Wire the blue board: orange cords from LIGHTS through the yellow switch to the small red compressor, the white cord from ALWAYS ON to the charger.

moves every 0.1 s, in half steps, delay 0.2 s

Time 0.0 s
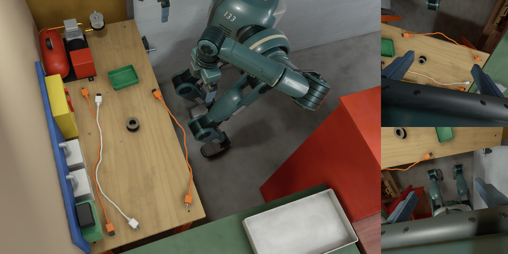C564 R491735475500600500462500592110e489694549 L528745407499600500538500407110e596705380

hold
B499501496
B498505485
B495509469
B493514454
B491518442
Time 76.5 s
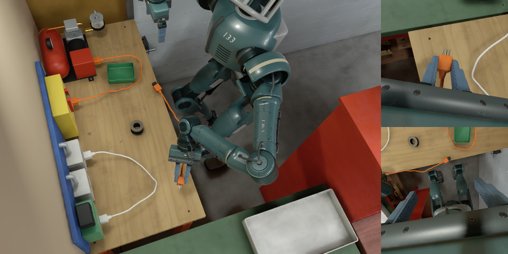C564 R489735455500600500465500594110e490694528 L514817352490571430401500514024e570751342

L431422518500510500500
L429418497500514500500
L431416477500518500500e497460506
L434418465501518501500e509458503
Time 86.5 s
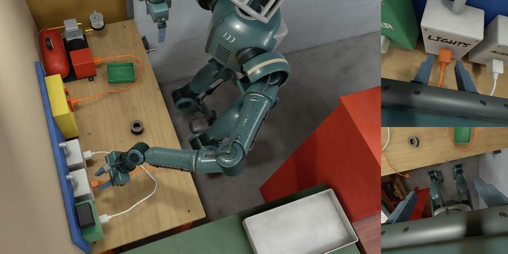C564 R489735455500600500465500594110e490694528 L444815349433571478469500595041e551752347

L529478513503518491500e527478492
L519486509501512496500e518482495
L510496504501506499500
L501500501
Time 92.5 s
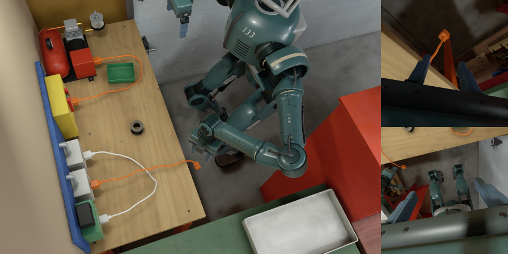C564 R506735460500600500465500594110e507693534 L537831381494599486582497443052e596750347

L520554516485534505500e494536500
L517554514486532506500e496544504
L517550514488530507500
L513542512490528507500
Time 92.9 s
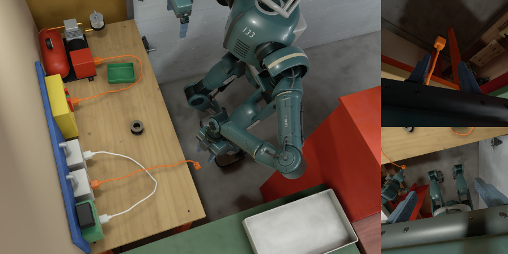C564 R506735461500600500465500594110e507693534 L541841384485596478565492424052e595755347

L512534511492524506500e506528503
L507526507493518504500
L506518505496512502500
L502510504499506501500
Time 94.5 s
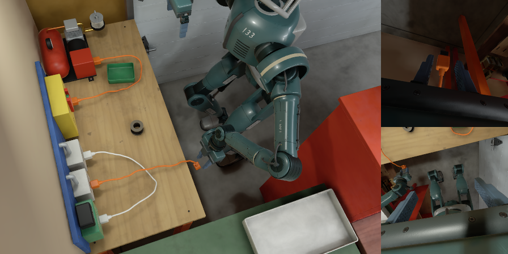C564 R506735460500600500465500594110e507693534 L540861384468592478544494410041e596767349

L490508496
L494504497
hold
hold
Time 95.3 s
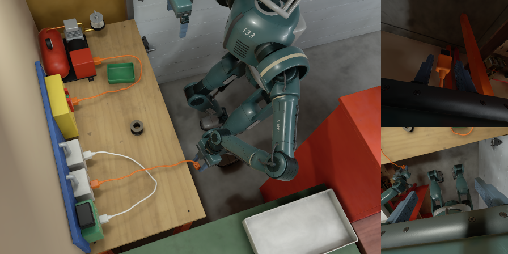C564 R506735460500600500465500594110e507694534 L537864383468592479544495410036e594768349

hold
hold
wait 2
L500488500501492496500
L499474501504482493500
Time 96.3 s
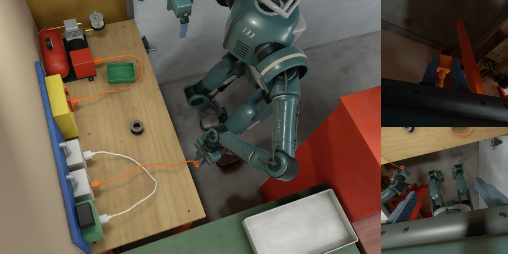C564 R506735460500600500465500594110e507694534 L537858383476594478556495417024e593766349

L494420503512464490500
L493418502512462490500
L486418503512462490500
L478422509514462491500e486472498
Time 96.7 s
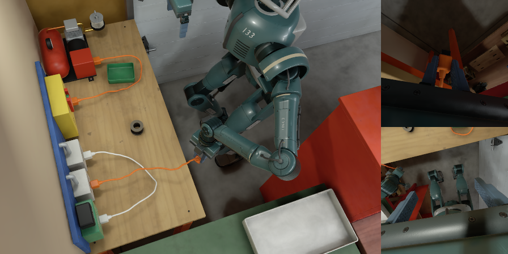C564 R506735460500600500465500594110e507694534 L536842383490598482576496435024e594761348

L471424514515464492500e475470501
L464426518514464494500e468476503
L460432520514462494500
L454436523515462495500
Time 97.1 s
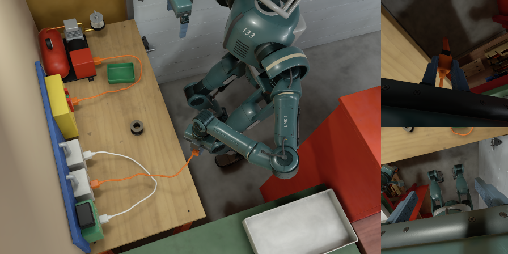C564 R506735460500600500465500594110e507694534 L531826385500600490590496457024e591755347

L450438524517462497500
L449440526516464498500
L446444526516464498500
L444446527516464501500
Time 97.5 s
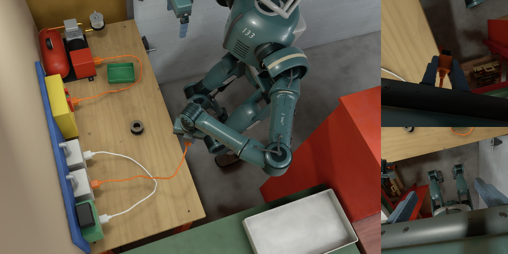C564 R506735460500600500465500594110e507694534 L522812390504600502598496483024e584751348

L441448527516462501500
L440452526516462504500
L437458526516462504500
L433462525514464505500
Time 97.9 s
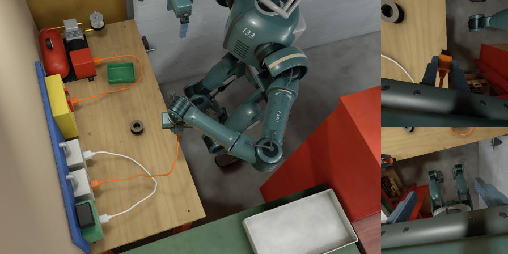C564 R506735460500600500465500594110e507694534 L510801396502599515599496509024e576749350

L429468524514464505500e464486515
L426474524514464508500
L424484522514462508500
L423490521513462509500
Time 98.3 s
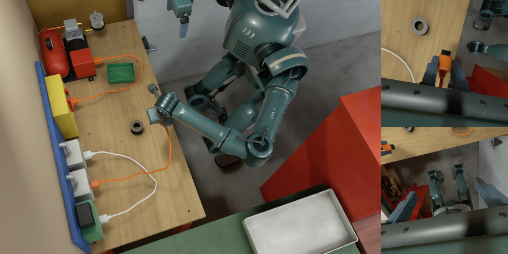C564 R506735460500600500465500594110e507694534 L496793401494596526594497535024e568747354

L423496518513464509500
L424502517512464511500
L424510514512462511500
L425514512510462512500
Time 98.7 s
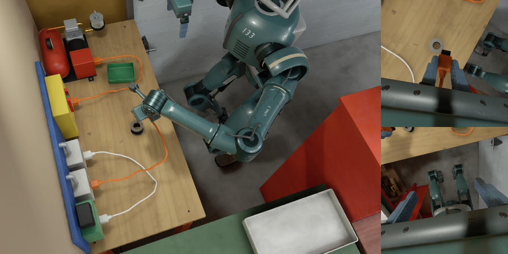C564 R506735461500600500465500594110e507694534 L480791406480593532581497558024e560747357

L428516512509464514500
L430516514509464514500
L431516512508464515500
L432518511508464515500
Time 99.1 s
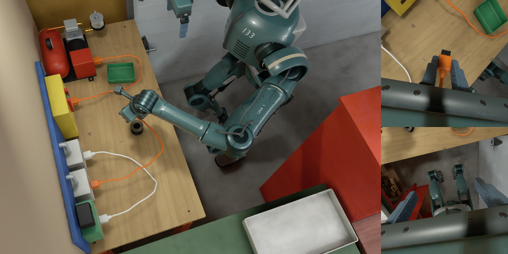C564 R506735460500600500465500594110e507694534 L464794409464588532563498578024e554749361

L437520509506464517500
L438522508505462515500
L439526506505462515500
L441530505503464517500
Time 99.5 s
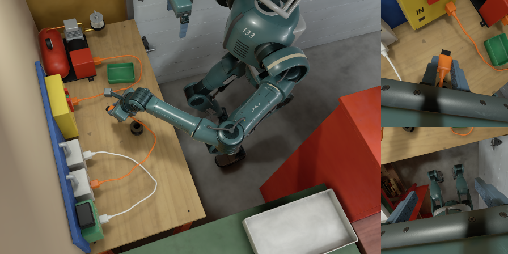C564 R506735460500600500465500594110e507694534 L450798411447581525541499591024e549752366

L446536502501464517500
L453538500501464517500
L462542497501462517500
L467542494501462517500
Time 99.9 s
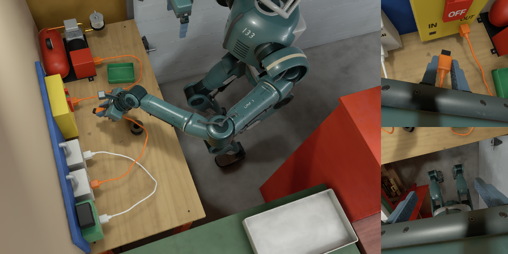C564 R506735460500600500465500594110e507694534 L438805413433574511515499599024e543756372

L473538494498464517500e481532532
L479534494496464516500e481532535
L481530496495466514500e480530539
L484526496496470513500
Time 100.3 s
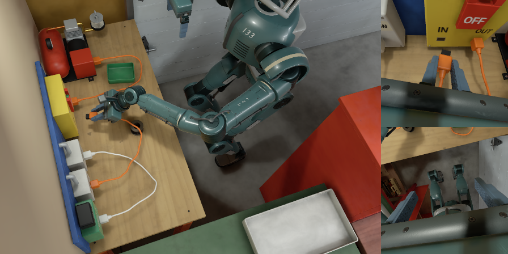C564 R506735460500600500465500594110e507694534 L432813411424565492489500599024e538762378

L487518496496476510500
L490512496497484509500
L494506500499492504500
hold
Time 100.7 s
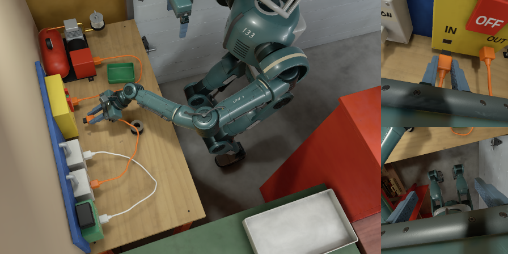C564 R506735460500600500465500594110e507693534 L428818411423558475470500595024e534768386

hold
hold
L491502497
L481502494
L474502492
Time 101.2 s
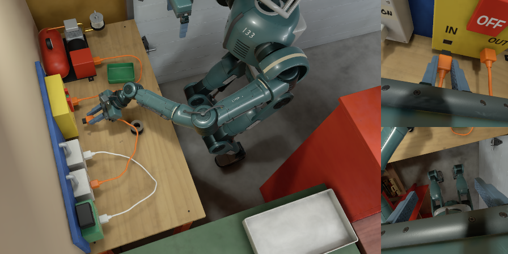C564 R506735460500600500465500594110e507693534 L428818411423557473467500595024e533769388

L474500492
L477500492499498501500
L483500492
L487500493
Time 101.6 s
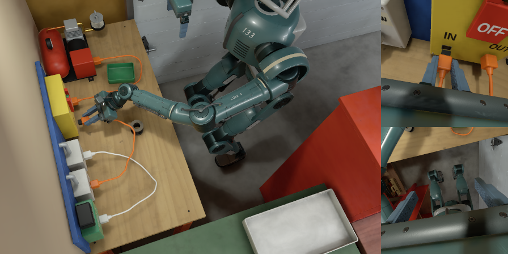C564 R506735461500600500465500594110e507693534 L423819409423557473467500595024e532770392

L490500496
L494500495
L496500496
hold
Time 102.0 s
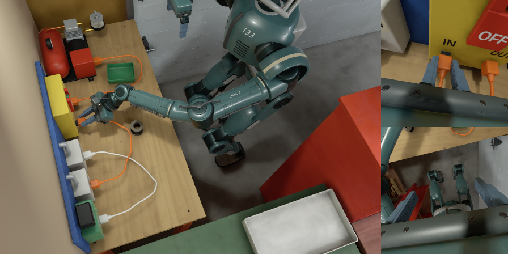C564 R506735461500600500465500594110e507693534 L420819408423557473467500594024e530770395

hold
hold
L496500496
L491500495
L487500493
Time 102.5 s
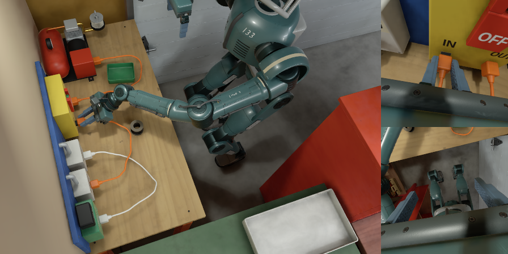C564 R506735461500600500465500594110e507693534 L420819408423557473467500594024e530770395

L486502492
L484502488
L481504485
L478504482
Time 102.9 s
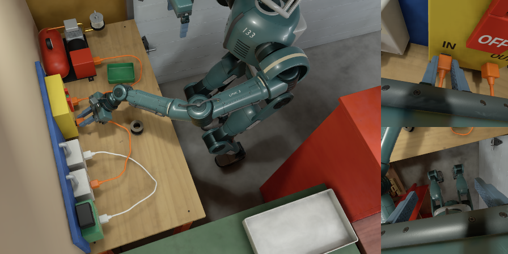C564 R507735461500600500465500594110e507693534 L419819408423557473467500594024e530770396

L481504482497498503500
hold
L481504482
hold
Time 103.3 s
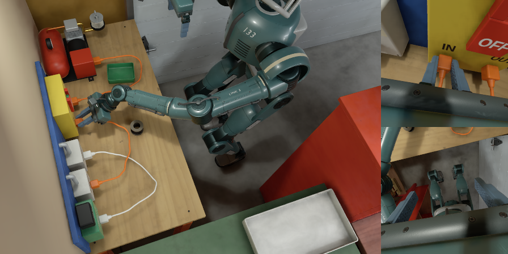C564 R507734461500600500465500594110e507693534 L418819408423557472467500594024e529770398

hold
L488504489499502501500
L496502496
L501500499501502501500
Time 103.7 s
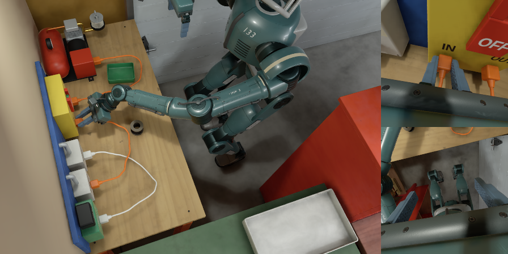C564 R507734461500600500465500594110e507693534 L418819408423557472466500594024e529770398

L504500501
hold
L503500503
hold
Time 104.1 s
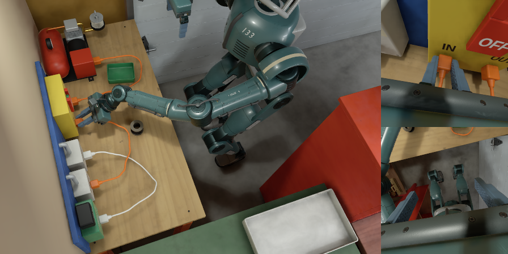C564 R506735460500600500465500594110e507694534 L418819408422557473467500594024e529770396

hold
L500500500
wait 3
L503500500500500500517
hold
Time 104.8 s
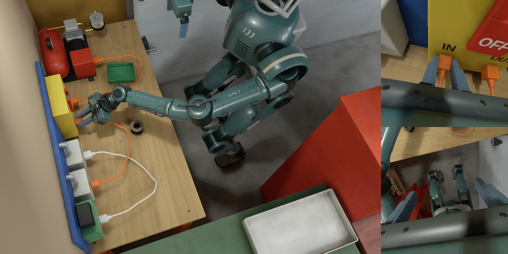C564 R506735460500600500465500594110e507693534 L418819408422557473467500594024e530770397

hold
hold
L503496503
L513488507
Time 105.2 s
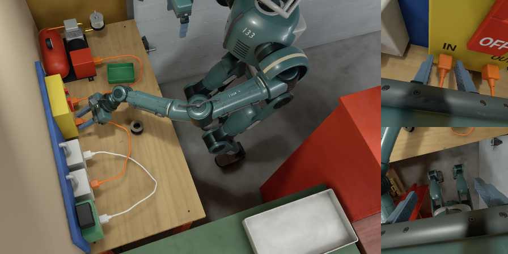C564 R506735460500600500465500594110e507693534 L419819408422557473467500594041e530770396

L526476510
L537466513
L546456518
L554446521
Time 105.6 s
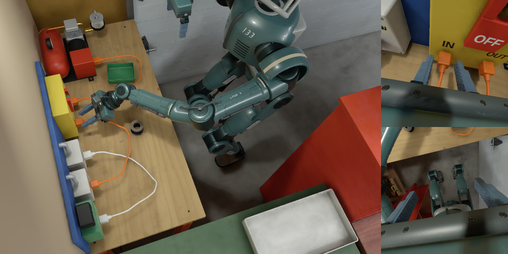C564 R506735460500600500465500594110e507693534 L422816409422557473467500594041e531769393

L560440523499500499539
L560438521
L553444519501500499500
L543450516
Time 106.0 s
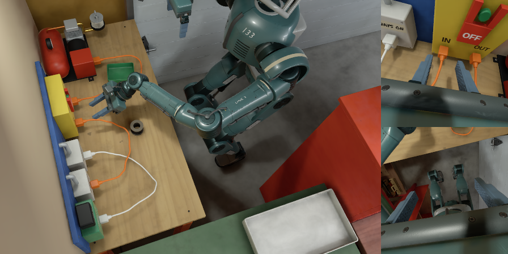C564 R506735460500600500465500594110e507694534 L434804413422557473467500595049e535764383

L534460513e508472483
L527470509e505476489
L519480506
hold
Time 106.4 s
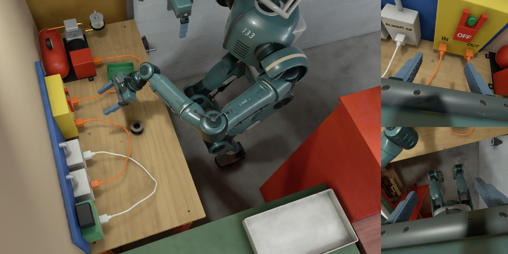C564 R506735461500600500465500594110e507694534 L443794417422557473467500595080e538759377

hold
hold
L501500501
hold
L500500500
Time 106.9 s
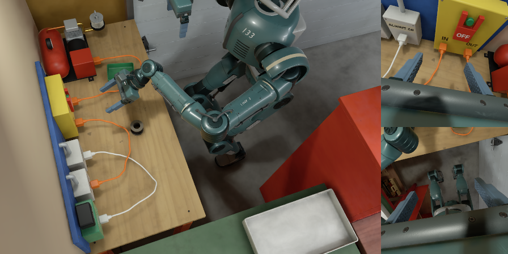C564 R506735460500600500465500594110e507694534 L445793417422557473467500594080e539757376

hold
hold
hold
hold
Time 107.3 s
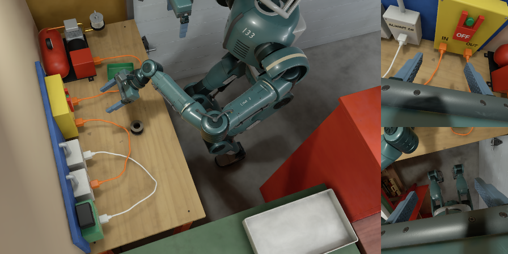C564 R506735460500600500465500594110e507694534 L445793417422557473467500594080e539757376

hold
hold
hold
hold
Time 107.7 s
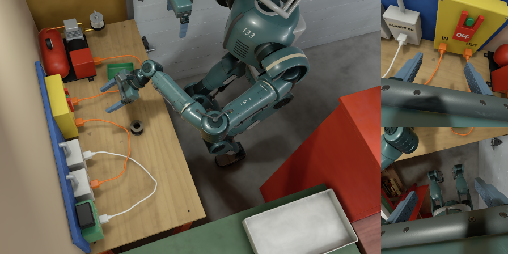C564 R506735460500600500465500594110e507694534 L445793417422557473467500594080e539757376

done
